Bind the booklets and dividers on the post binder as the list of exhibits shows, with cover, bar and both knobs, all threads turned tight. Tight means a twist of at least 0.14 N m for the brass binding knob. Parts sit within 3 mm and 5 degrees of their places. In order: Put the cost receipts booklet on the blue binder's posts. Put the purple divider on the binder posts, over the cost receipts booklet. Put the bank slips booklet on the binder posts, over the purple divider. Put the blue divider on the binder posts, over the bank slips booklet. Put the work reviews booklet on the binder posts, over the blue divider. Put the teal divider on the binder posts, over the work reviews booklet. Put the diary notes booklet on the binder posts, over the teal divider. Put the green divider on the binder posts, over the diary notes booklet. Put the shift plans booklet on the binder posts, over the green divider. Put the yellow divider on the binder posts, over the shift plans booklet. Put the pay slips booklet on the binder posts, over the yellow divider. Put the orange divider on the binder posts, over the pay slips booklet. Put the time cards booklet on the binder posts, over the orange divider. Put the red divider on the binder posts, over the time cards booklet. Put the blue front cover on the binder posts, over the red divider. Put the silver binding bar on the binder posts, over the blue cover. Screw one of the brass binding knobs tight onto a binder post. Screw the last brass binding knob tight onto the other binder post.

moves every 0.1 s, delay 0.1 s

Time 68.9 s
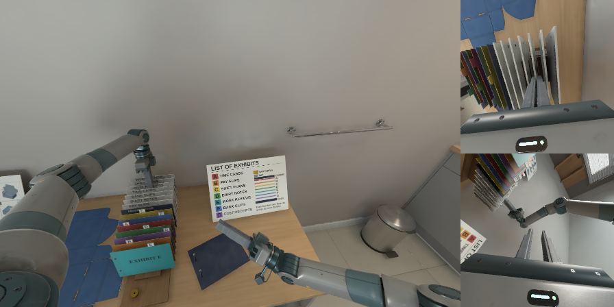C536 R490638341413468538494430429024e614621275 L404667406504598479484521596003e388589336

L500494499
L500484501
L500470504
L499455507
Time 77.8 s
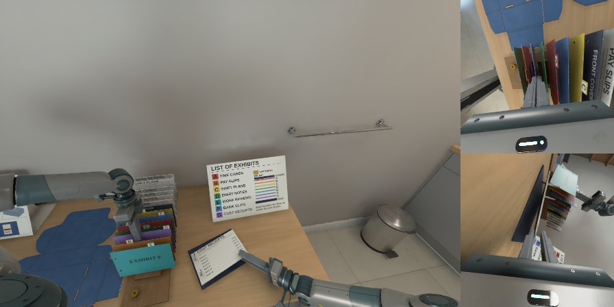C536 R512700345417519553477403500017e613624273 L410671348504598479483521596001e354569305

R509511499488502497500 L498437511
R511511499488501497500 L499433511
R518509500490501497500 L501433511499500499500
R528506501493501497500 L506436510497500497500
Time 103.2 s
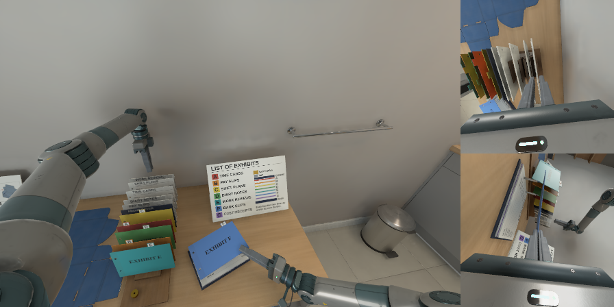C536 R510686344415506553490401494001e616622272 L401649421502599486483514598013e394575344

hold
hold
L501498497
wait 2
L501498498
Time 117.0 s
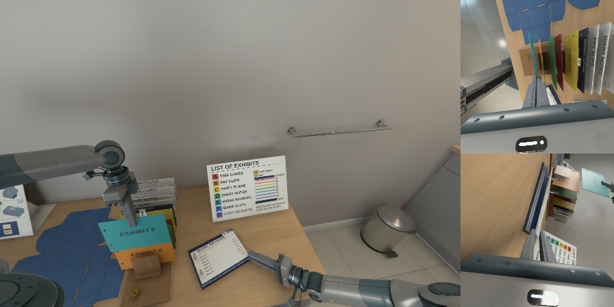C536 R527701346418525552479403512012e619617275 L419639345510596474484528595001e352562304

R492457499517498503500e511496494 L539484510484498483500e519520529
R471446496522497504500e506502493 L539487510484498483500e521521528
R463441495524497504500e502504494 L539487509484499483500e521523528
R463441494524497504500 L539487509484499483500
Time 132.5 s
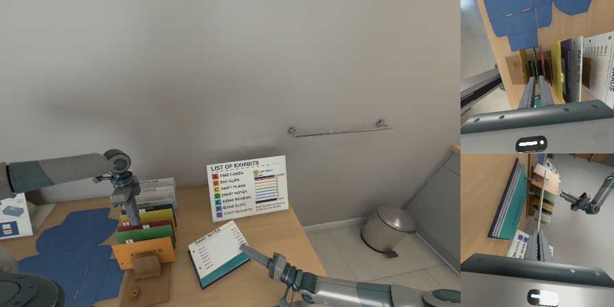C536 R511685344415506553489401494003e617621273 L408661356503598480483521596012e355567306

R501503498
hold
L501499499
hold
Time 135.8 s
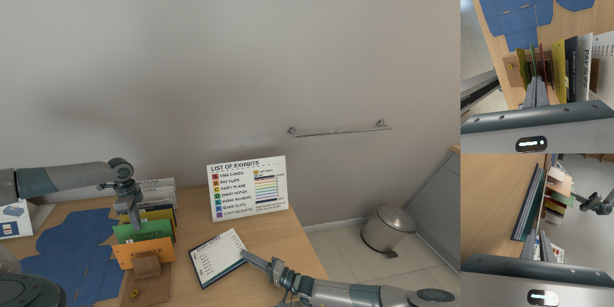C536 R513698345417516553483402502012e613622275 L408663355503598480484520597001e354568307

R527505502492501499500 L501433511499500499500
R538502502496500500512 L506436509497499497500
R541493503502500500500 L518450504492499492500
R533483502506499501500 L531467497488499488500e510505516
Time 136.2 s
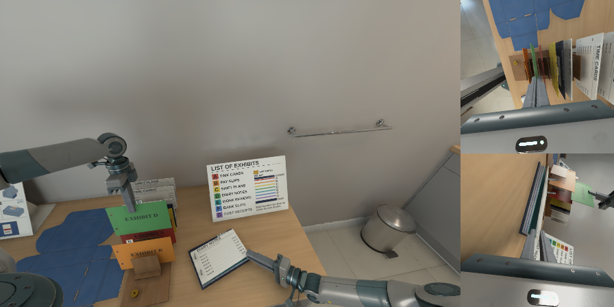C536 R523700346417521552482402511024e618617276 L409640359505597478484522596001e354564307

R510468500512499501500 L540483492485499484500
R486456498518498502500 L542490490484498483500
R469447495521498503500 L542493490483498483500
R463444494523497503500 L541493489484498483500
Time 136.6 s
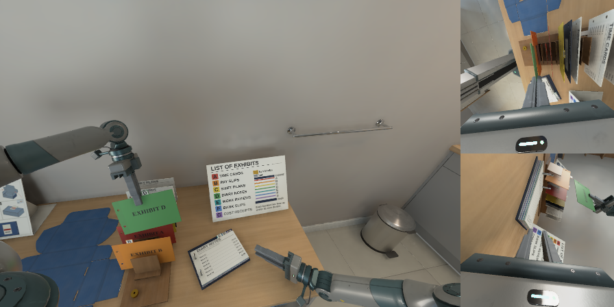C536 R525689346416512553483402496024e622616273 L421634357523590462488541590001e358568313

R463443494523497503500e497504499 L542492490484498483500
R464444494523497503500e495504502 L542491490484498483500
R464444493523498503500e492504504 L541491491484499484500
R464444493523498503500e490505505 L538492491486499485500
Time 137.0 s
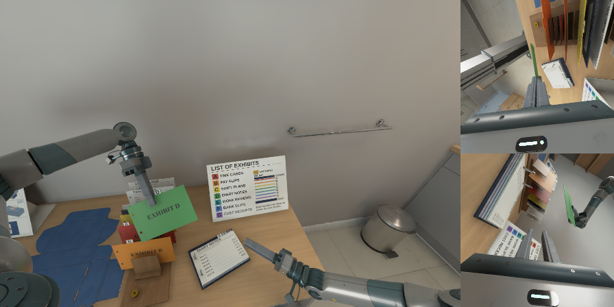C536 R512670345414496552487406470024e621617272 L436632355541574447496559580001e364574319

R464444493523497503500 L531492492489499487500
R464445492522497503500 L523494494491498490500
R465446492522497503500 L513496496
R468450492520498503500
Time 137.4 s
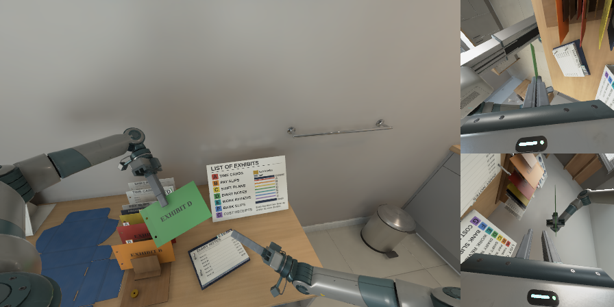C536 R499652343413480546491417445024e618619274 L446630352551560438505570572001e367579322

R474459494517498503500
R481469495512498502500
R490482497507499501500 L501499498
hold
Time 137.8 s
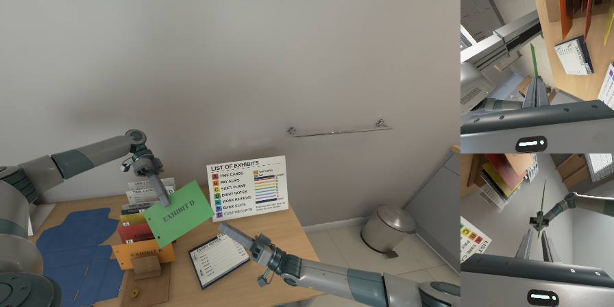C536 R491638341413470539494428431024e614619277 L447630352552559438505570571001e368579322

hold
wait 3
R500500498
hold
hold
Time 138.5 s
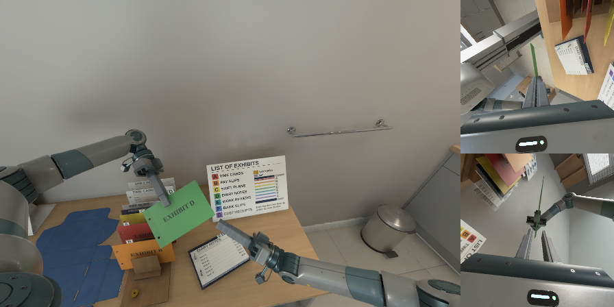C536 R490637341413469538494429430024e614619277 L447630352552559438505570571001e368579322

hold
R494497502501500501500
R486495506
R478492509
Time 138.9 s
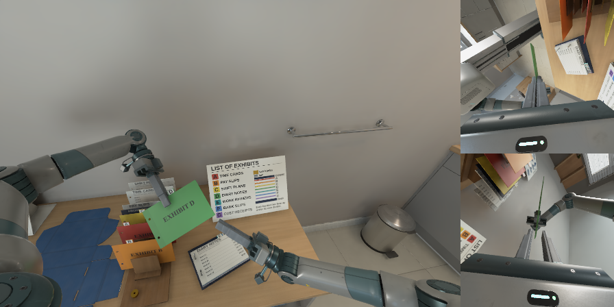C536 R488637342413468538495430429024e612620278 L447630352552559438505570571001e367579322

R475491510
R476491509
R481492508
R489494504
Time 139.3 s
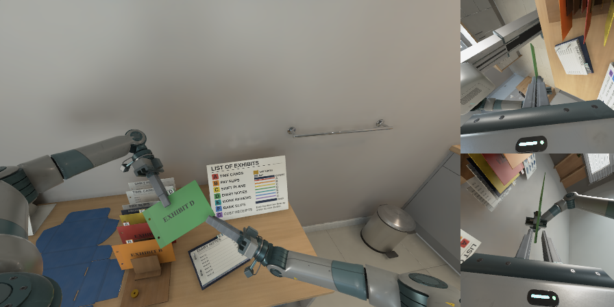C536 R480634345413468538495430429024e606621281 L447630352552559438505570571001e368579322

hold
hold
R501499498500500500476
hold
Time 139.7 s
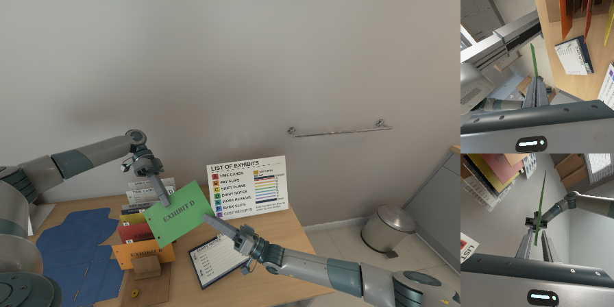C536 R478634346413468538495430429017e605621282 L447630352552559438505570571001e368579322

hold
R500499499
L500498498500500500519
hold
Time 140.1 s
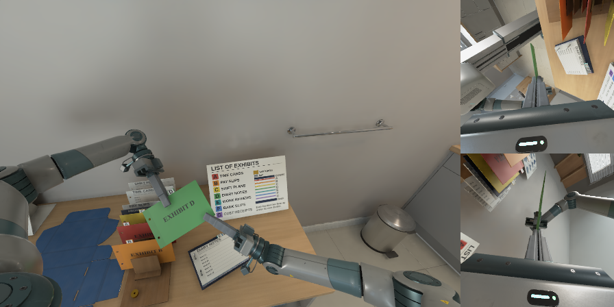C536 R478634346413468538495430429001e605621282 L447630352552559438505570571005e368579322

L501498498
hold
R502499498 L500498500
R508501495 L492489509
R516505492499500501500e510497497 L483481521501501500493
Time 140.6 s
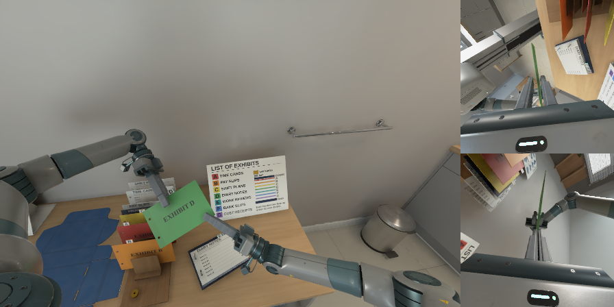C536 R479634346413468538495430429001e605621282 L446629353552559438505571571020e368578322

R522514493494500500500 L474483534504501503500
R525523496488501500500 L469493541508501508500
R528531499482502499500 L465505548512501513500e518492521
R530535499479502499500 L462513552515502516500
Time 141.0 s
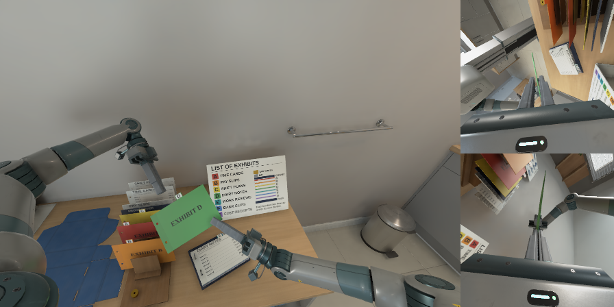C536 R487641345414473542494422438001e611620278 L436625367547566442501565576013e371577326

R532538498477502499500 L460517555516502518500
R533539498477501499500 L459519556517502518500
R533539499476502499500 L459519557517502519500
R533540499476502499500 L458519557518502519500
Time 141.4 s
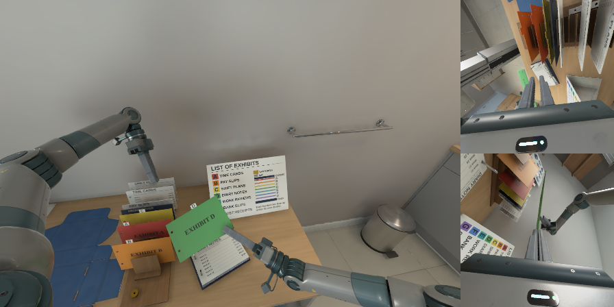C536 R498655345414487550492408462001e618619274 L422632386531584455491550586013e378574334

R533541498476502499500 L458519558518502519500
R532543498478502499500 L458519557518502519500
R526547498482501499500e500495505 L463526553516502517500
R518551498487501500500e489503508 L469532546514501514500
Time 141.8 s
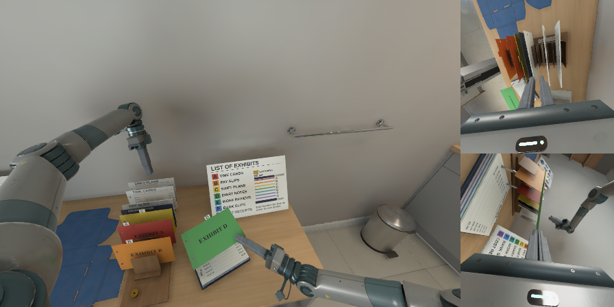C536 R509672345415503553490401490001e622616272 L406641408510596473485528595013e386573340

R509546498493500500500 L479534533510501510500
R504537498 L488530520
R500523498 L496520509
R501514498
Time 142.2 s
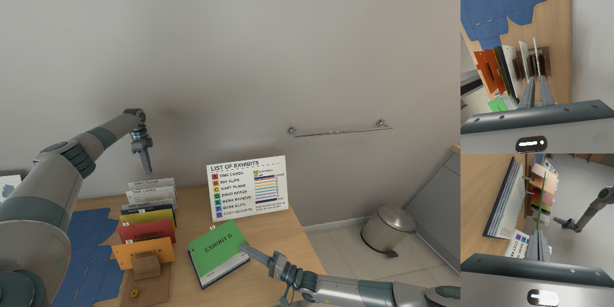C536 R511684344415505553490401494001e617620273 L402650415504598479484521596013e393576343

R500506499
R501503499
hold
hold
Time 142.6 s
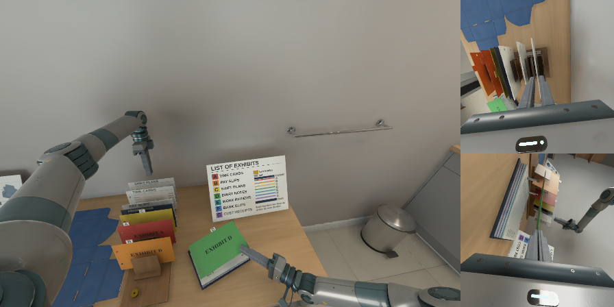C536 R511686344415506553490401494001e616621274 L402651415504598480484521596013e393576344

hold
R500499498
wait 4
L501497498
hold
hold
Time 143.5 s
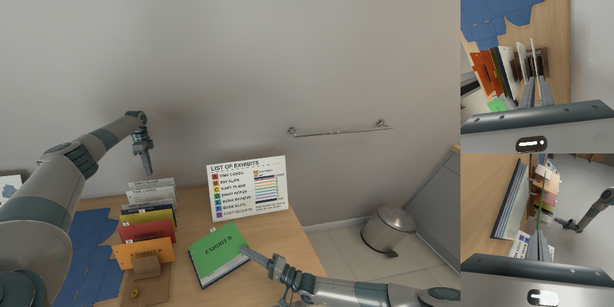C536 R511686344415506553490401494001e616621274 L402650415504598480484521596013e393576344

hold
hold
R501501498 L501507496
R501504498 L501515494
R501507498 L502523492
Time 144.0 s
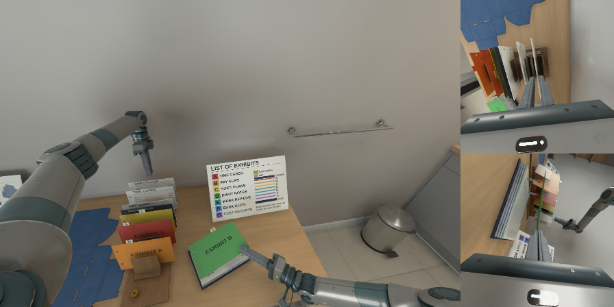C536 R511687344415506553489401494001e615621274 L402653415504598480484521596013e393577343

R500509498501501499500 L502525491
R500513498501501498500 L502524492e504509501
R500517498502500497500 L501523493
R500518499502500497500 L501519494
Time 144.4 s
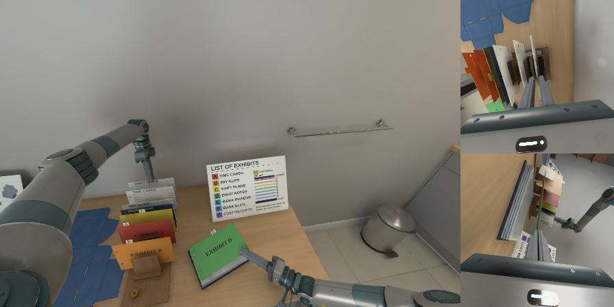C536 R511692344416507553487401493001e613623273 L403662413504598480484521596013e393581342

R500516499 L501517494
R500510499 L502511495
R500504498501500499500
hold
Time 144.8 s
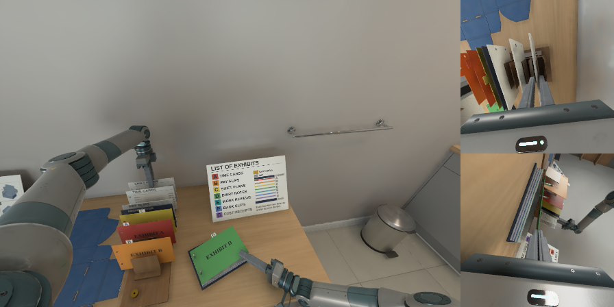C536 R511696344416508553486401492001e610626273 L403667412504598480484521596013e393583341

R501499499500500500512 L500498498500500500487
R501499499
R501499499500500500500
hold
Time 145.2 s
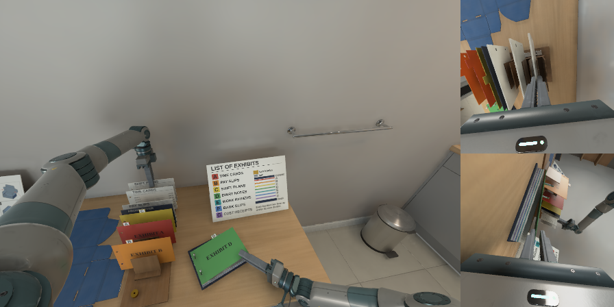C536 R511696344416508553485401492013e610625273 L403667412504598479484521596003e393583342

R501499499500500500500 L501497499
R503501500497500500500 L501488501
R506504500493501500500 L500475503
R509506500489501499500 L499458505501500500500
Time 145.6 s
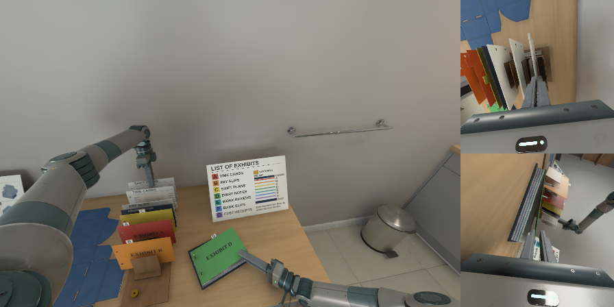C536 R511696344416510553485401495013e611625273 L403664412504598479484521596003e393582342

R513508500488501499500 L499445507
R521507501489501499500 L499436508502500501500
R529506502492501500500 L500433507502500501500
R540502503495501500500 L502433504502500500500
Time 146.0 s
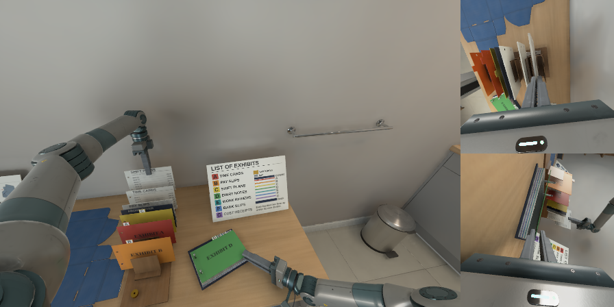C536 R519700345417518553484402509013e614621275 L402641416503598482483518597003e391573343

R543497503499500500511 L507437497500499498500
R528480502507499500500 L520454479495499494500e494484498
R504463499515498501500 L532474459490499489500e487497492
R479449497520498502500 L540491445486499486500e482505486
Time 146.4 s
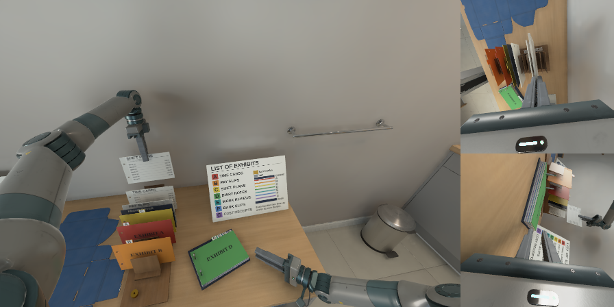C536 R527695346416515553484401503024e620617274 L407627411508597479484523596003e386567341

R467443495523498502500 L543498439485499485500e482512486
R461441494524498503500 L544500439484499485500
R462441494524497503500e496503501 L545501439484499484500
R462441494524497503500e493503504 L546501439484499484500
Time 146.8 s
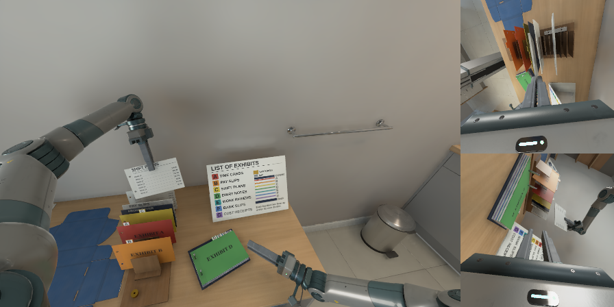C536 R515675345415498553487404476024e622618272 L422627391525589463488541590003e379571335

R462441493524497503500e491502507 L545501439484499484500
R461441492524498503500e489504507 L545500439484499484500
R461441492524498503500 L544499440484498485500
R462443493523498503500 L543499442485498485500
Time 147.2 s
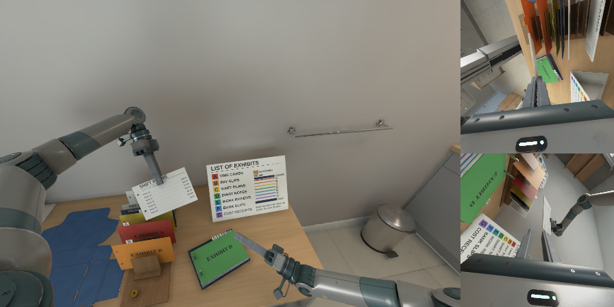C536 R502655343414481547491414449024e619618273 L437628371540576448496558582003e373576329

R465447493521497502500 L540499446486498486500
R472456493517498502500 L533499455488499488500
R480467495513498501500 L525499467491499491500
R489481496508499501500 L515499480494499495500
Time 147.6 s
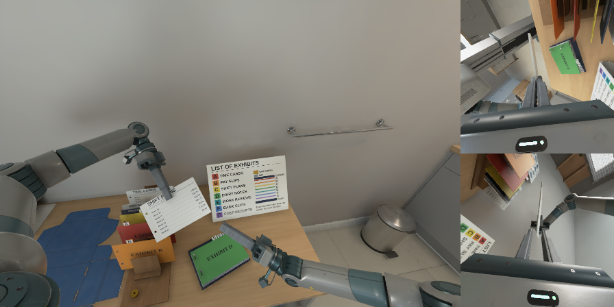C536 R491640341413470540494427432024e615619277 L449628356550561439504569573003e370579324

hold
L503499496499500499500
hold
hold
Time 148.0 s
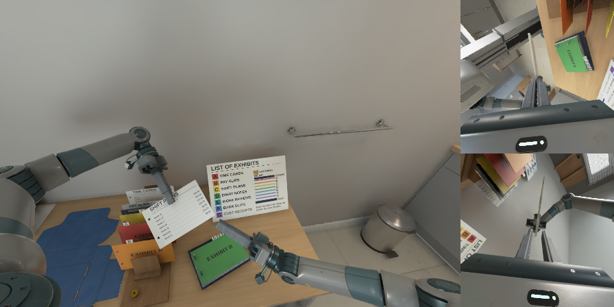C536 R490637341413468538495429429024e614619277 L451628353552559438505570571003e370580324

hold
hold
hold
L501500499
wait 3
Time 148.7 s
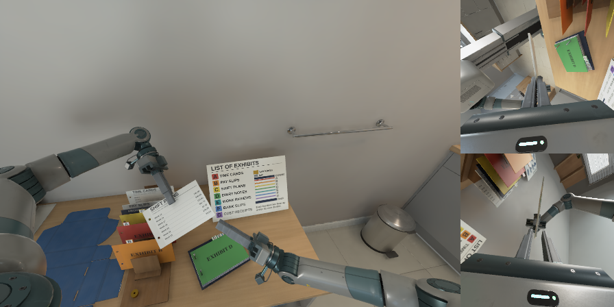C536 R490638341413468538495429429024e614619277 L451628354552559438505570571003e370580324

hold
R494497501
R486495504
R478492508
R475491510500501501500
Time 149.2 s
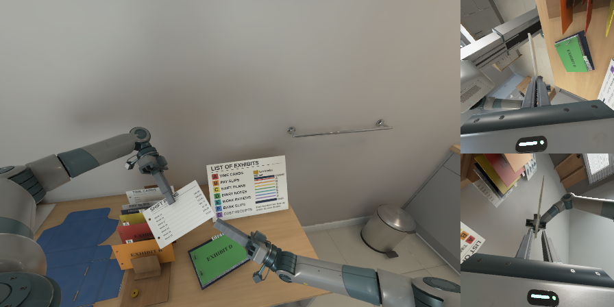C536 R485636343413468538495430429024e611620279 L451628354552559438505570571003e370580324

R477491509
R482492507
R489495503
L501498498
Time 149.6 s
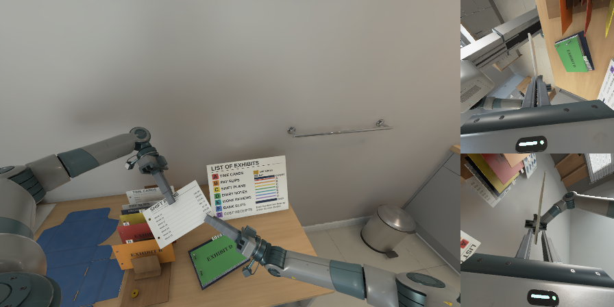C536 R479634346414468539495429429024e606621281 L451628354552559438505570571003e370580324

R499498499
R501498499500500500476
hold
hold
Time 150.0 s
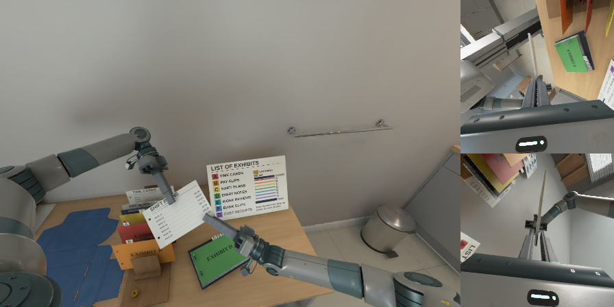C536 R479634346414468539495429429004e605621282 L451628354552559438505570571003e370580324

hold
L501499498500500500517
hold
hold
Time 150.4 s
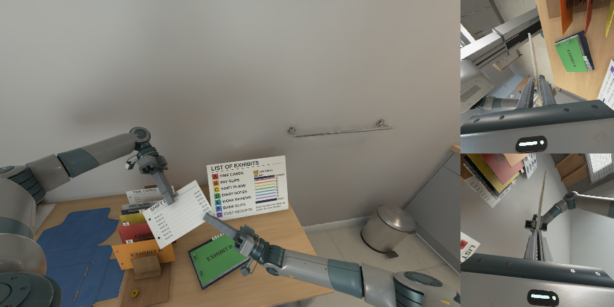C536 R479634346414468539494429430003e605621282 L451628354552558438505570571020e370580324

hold
R502499498 L499497500
R508501495 L491489509
R515506492500500500500 L482481519501500501492
R522514493495500500500e514496494 L475485523504500504500
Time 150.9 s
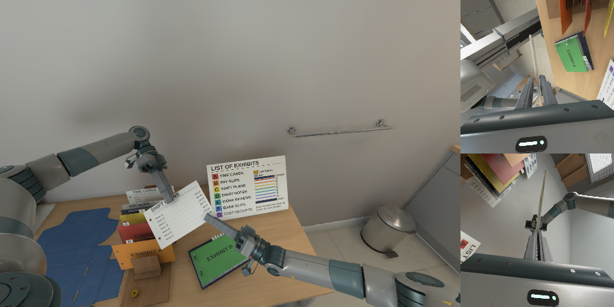C536 R481635345414468539494429430003e607621281 L448625357552559438505570571020e370579324

R525523495488501500500e516496492 L472497521508501508500
R528530498482501500500e517496490 L470512516512502513500
R530535499479502499500e518497488 L469522513515502516500
R532538499477502499500 L469527511516502517500
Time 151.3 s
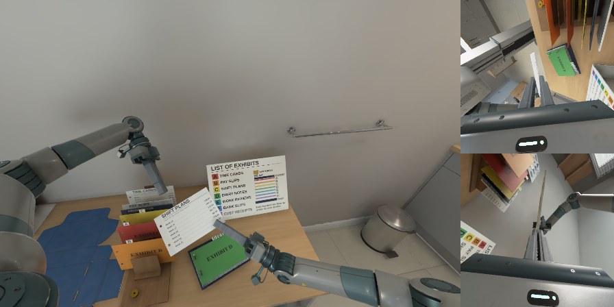C536 R490644344414476545493418443003e613620277 L438627363543571445498562578012e369576324

R533539499477502499500 L469528510517502517500
R532540499476501500500 L468527511517502518500
R533540499476501500500 L468527511517501518500
R533541499476502499500 L468527512517501518500
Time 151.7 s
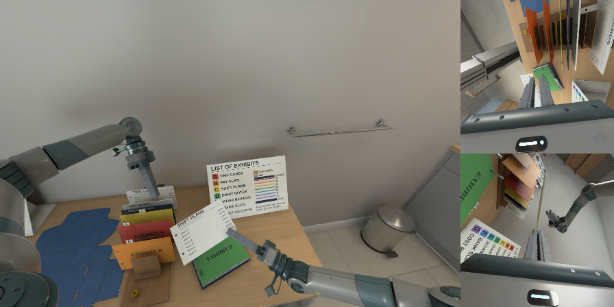C536 R501659344414491551491405469003e619618273 L427637368525588460489544589012e366574321

R532543498478502499500 L468528512516501517500
R525548497482502499500 L471534513515502515500e496498496
R518551498487501500500 L475539513513502513500
R509546499 L484538512509501509500
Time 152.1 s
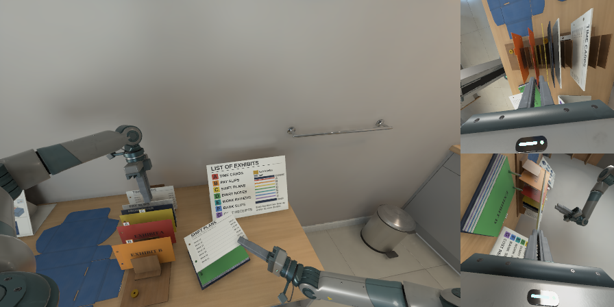C536 R510675344416504553490401491003e621617273 L416649373508597476484525595012e363573319

R504536499 L491532509
R501523499 L497519505
R501514499
R500506498 L501500498
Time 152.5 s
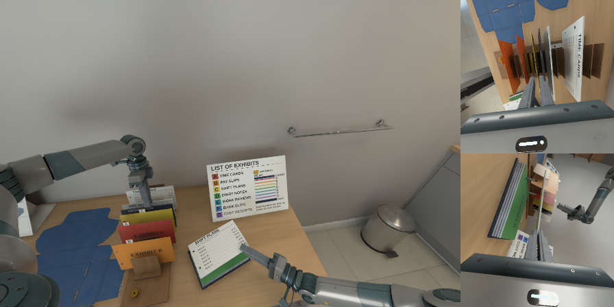C536 R511685344416506553490401494003e617621273 L414658375504598479483521596012e365575319

R500503498
hold
hold
R501499499500500500500
